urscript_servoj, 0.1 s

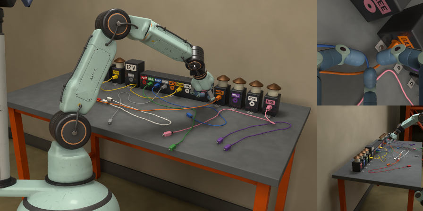R joints 64 18 97 55 36 0, 382 -512 60, 52 -32 -79, -22 -95 24, 18, tips 0 -16 132, 15 8 133, -15 8 133. Torso joints 17. Base. Camera -1051 -278 582, 93 -1 -37, -1 -100 2
servoj([1.1124, 0.3079, 1.6845, 0.9594, 0.6304, -0.0015])
rq_move(223)
set_thumb([0.000, -0.016, 0.132])
set_index([0.015, 0.008, 0.133])
set_middle([-0.015, 0.008, 0.133])
set_torso([0.017])
set_base([0.000, 0.000, 0.0000])

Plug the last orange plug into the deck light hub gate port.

servoj([1.0566, 0.2086, 1.7779, 0.8953, 0.6281, 0.1932])
set_index([0.014, 0.009, 0.133])
set_middle([-0.015, 0.009, 0.132])
set_base([0.000, 0.000, 0.0002])
